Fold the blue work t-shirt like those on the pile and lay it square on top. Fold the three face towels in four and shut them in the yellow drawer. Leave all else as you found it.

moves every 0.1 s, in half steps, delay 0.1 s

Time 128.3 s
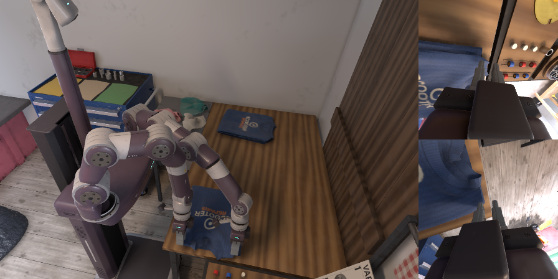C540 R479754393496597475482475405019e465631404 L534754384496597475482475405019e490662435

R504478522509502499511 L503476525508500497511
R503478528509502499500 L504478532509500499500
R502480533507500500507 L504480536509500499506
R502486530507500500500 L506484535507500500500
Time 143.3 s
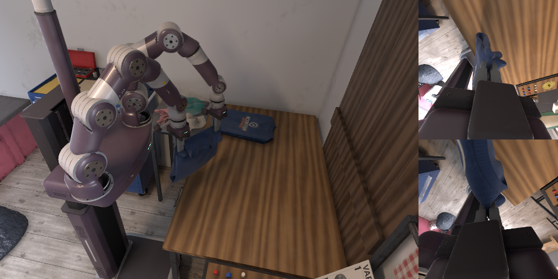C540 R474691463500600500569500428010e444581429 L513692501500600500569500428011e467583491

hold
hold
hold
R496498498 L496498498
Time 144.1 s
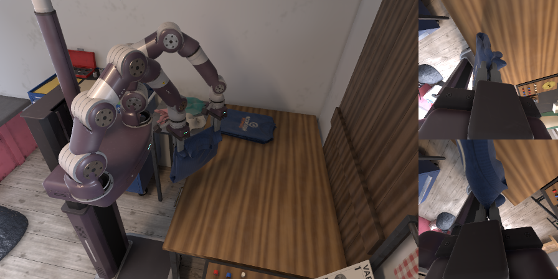C540 R474691463500600500569500428010e444581429 L513692500500600500569500428011e467583491

hold
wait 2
B500506500
B500516500
R498500504499498498500 B501528499
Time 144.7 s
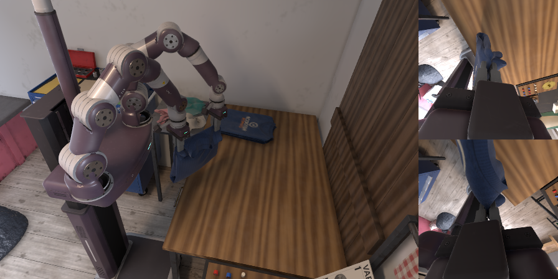C540 R474691463500600501569501428010e444581430 L514691501500600500569500428011e467583492

B501539499
B501547499
B501553499
B501556499
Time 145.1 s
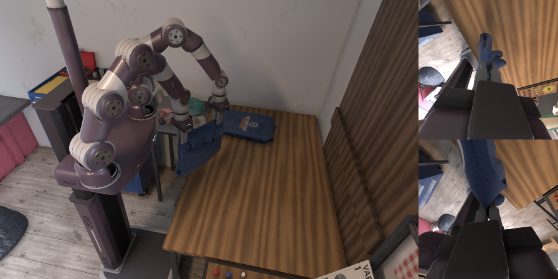C540 R478692479500600500569500428010e448581446 L517692517500600500569500428011e471583508

B501557499
B501554499
B501548499
B501542500
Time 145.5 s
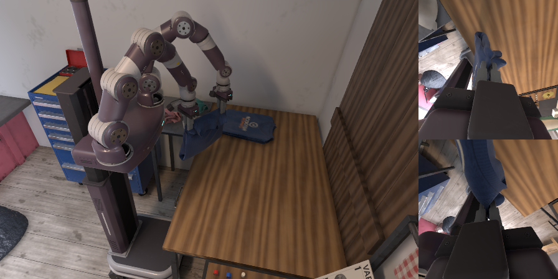C540 R483692504500600500569500428010e453581470 L522692541500600500569500427011e476583531

B501531500
R497496492 B501520500
B501508500
B505505506
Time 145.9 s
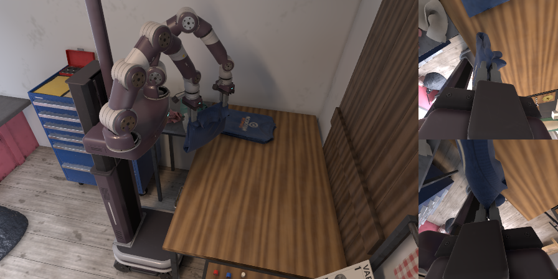C540 R486692518500600500569499428010e456581483 L526692555500600499569499427011e479583545

B513508517
B523515529
B533522539
B540528548
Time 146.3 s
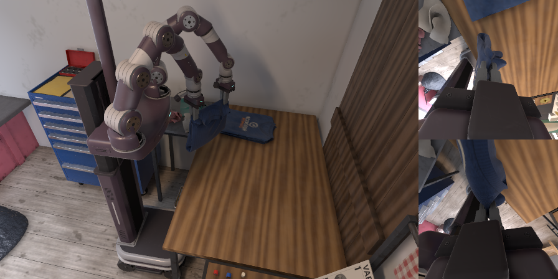C540 R489691522501600501572500431010e462581489 L527691561501600500572500431011e483583551

B545532555
B549535561
B551537564
B551537564
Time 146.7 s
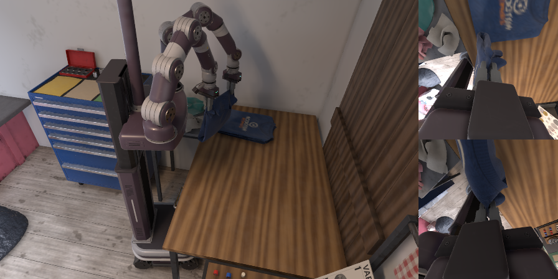C540 R507692546500600500583500444010e485581507 L538692591500600500583500444011e494583572

B550536562
B546534558
B541530552
B535524543
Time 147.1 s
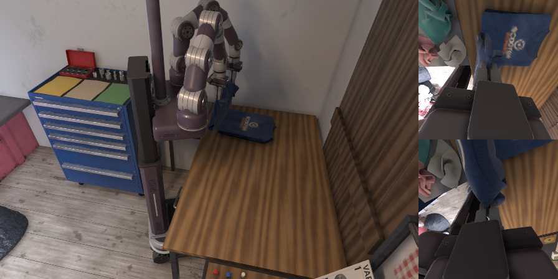C540 R520692575500600500592500461010e505581532 L542692625500600500592500461010e502583598

B527518533
B518512522
B508505510
hold
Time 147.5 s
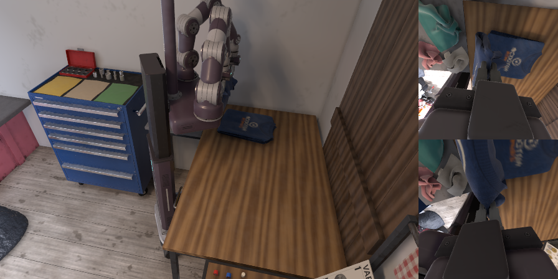C540 R525692592500600500596500471010e514581547 L541692644500600500596500471010e504583612

hold
hold
hold
hold
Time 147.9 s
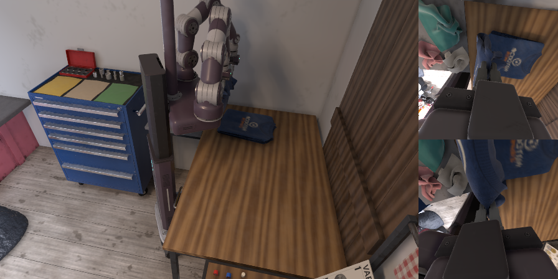C540 R524691591501600500596500471010e515581548 L540691643500600500596500471010e504583613

hold
hold
hold
hold
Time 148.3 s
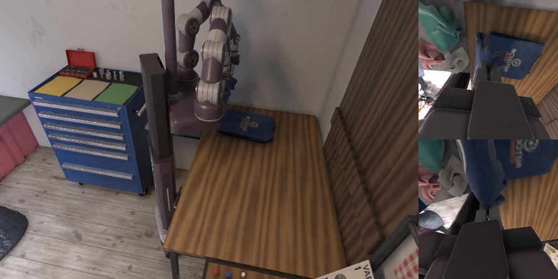C540 R525692592500600500596500471010e515581548 L540692644500600500596500471010e504583613

hold
hold
hold
hold
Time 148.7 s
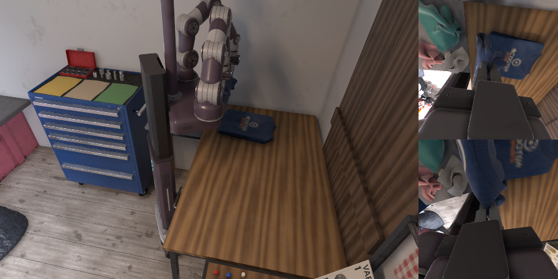C540 R524691592500600500596500471010e515581548 L540692644500600500596500471010e504583613

R502498493 L502498493
R507498492 L507498492
R515500489 L515500489
R524504485 L522502486
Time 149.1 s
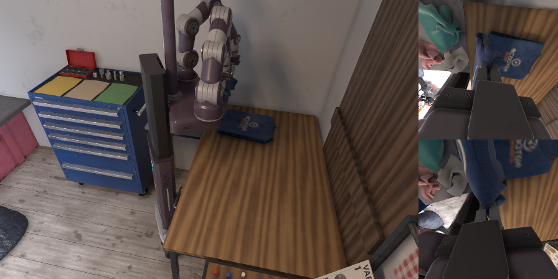C540 R525691591500600500596500471010e515581548 L541692643500600500596500471010e505583613

R533508484 L530506483
R536510481500498500500 L535510480500498500500
R536516481 L536514481
R533520484 L531518485
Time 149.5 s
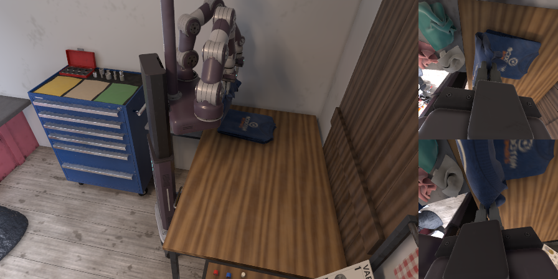C540 R532693588500600500596500472010e519582547 L548694640500600500596500472010e509586612

R528526487 L528526487
R526532488 L526532488
R525536490 L523536491
R525540490 L525538490
